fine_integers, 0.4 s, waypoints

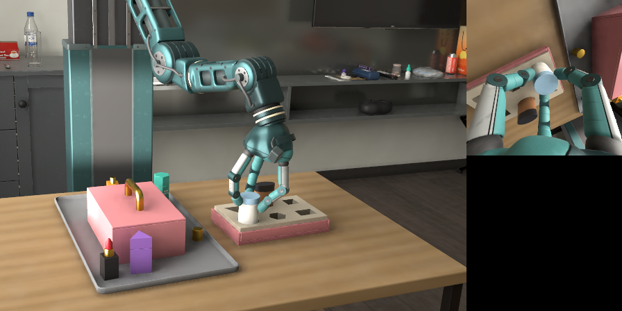R 585 133 78, -5 -25 -97, -75 -63 20, 36, tips 0 -26 153, 23 13 152, -23 13 152. Base. Camera 1623 -352 514, -88 38 -29, 38 92 5
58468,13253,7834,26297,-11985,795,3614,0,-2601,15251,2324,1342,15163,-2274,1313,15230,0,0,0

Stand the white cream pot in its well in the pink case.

58495,13267,6776,26196,-11935,851,2139,0,-1420,14829,1132,647,14666,-972,212,14628,-15,0,0
